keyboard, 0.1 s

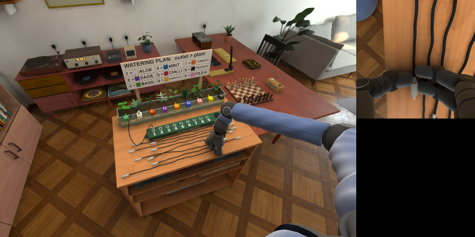R 232 916 585, 2 100 7, -32 -7 95, 4, tips 0 -15 159, 15 8 161, -15 15 160. Base. Camera 920, 0 73 69, 100 0 0

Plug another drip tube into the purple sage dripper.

> x3 thumb 0 4 -1 index 0 2 -2 middle 0 -2 -2
